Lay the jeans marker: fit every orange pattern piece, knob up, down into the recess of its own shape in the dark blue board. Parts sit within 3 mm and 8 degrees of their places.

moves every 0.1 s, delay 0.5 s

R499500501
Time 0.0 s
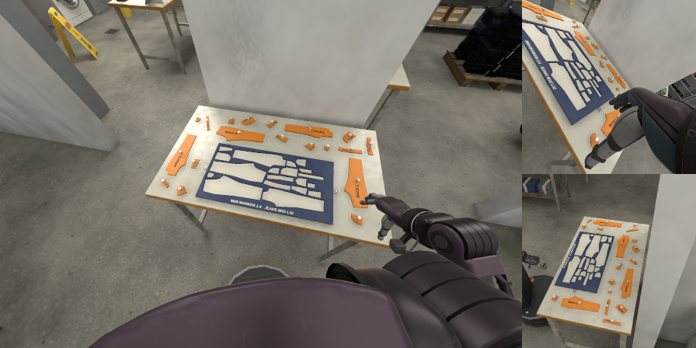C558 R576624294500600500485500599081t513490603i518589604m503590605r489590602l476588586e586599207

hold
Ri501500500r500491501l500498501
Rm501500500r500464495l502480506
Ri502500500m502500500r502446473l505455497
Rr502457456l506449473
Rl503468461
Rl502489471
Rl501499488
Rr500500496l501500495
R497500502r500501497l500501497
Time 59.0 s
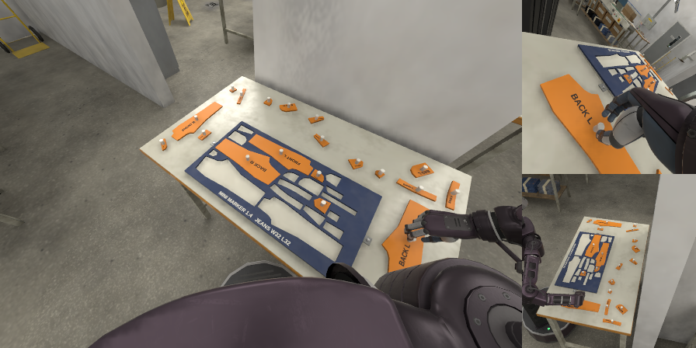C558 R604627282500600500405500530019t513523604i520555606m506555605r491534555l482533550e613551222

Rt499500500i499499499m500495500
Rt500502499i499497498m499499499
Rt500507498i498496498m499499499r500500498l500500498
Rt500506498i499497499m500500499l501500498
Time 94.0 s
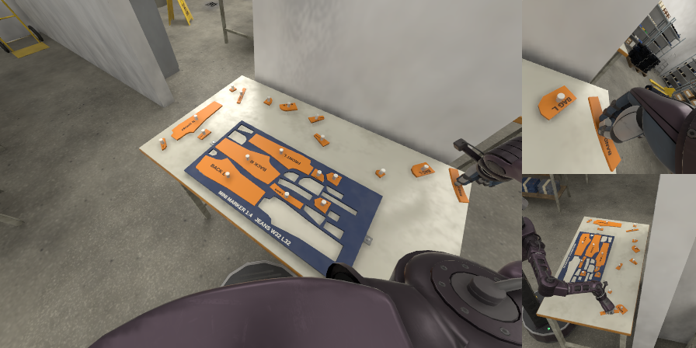C558 R642615319500600500589500546005t512529605i521547606m505547605r492534552l483533547e616544247

R462500506501460501500e500496504
R463500505500460500500
R463500505500460500500
R462501505500460501500
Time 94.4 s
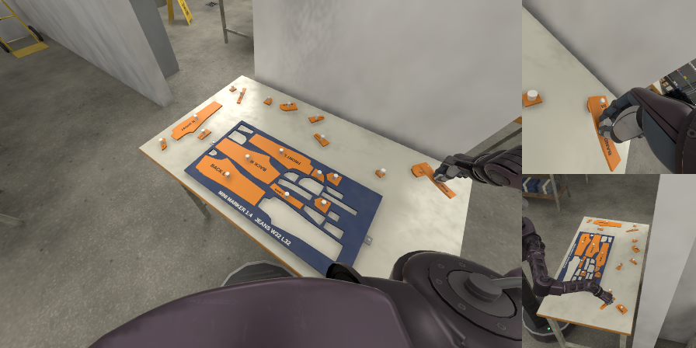C558 R627615322500600499549500587005t512529605i521547606m505547605r492534552l483533547e616540242

R461500506500460501500
R462500505500460501500
R462500504500459501500
R461500503500459500500
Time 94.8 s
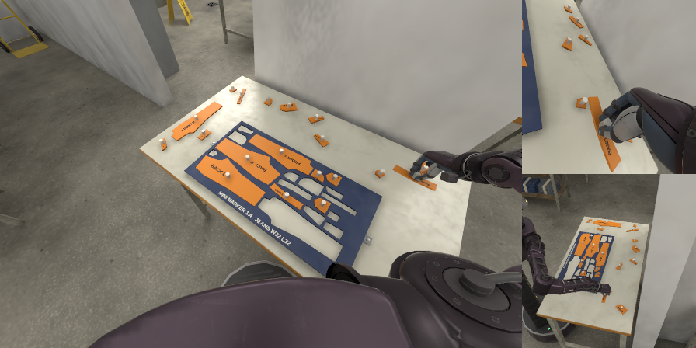C558 R612615324501600500493500600005t512529605i521547606m505547605r492534552l483533547e616539242

R462500502500460500500
R462500502500460500500
R462499501500460500500
R462500500500460500500
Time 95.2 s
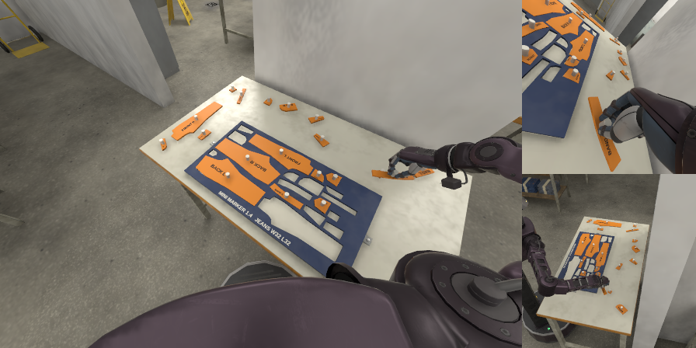C558 R596615326500600500440500580005t512529605i521547606m505547605r492534552l483533547e616544247

R463500500500460500500
R463500499500460500500
R462499499500461500500
R462500498499461500500
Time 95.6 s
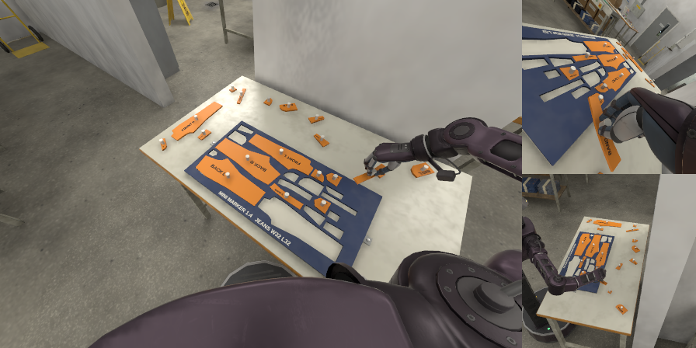C558 R581615326500600500406500534005t512529605i521547606m505547605r492534552l483533547e615550258

R464500497500462500500e479499540
R466500497500464500500e476483542
R466498496500464500500e472473543
R465499495500463500500
